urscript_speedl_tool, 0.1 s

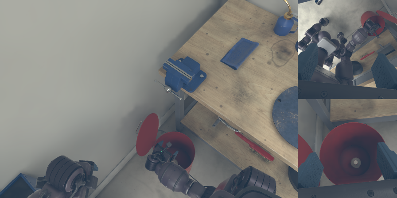R -47 1507 440, 48 64 60, 79 -2 -61, 94. L -271 805 130, 1 100 0, 12 0 99, 94. Camera 2023, -9 89 45, 99 11 0

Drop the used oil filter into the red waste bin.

halt
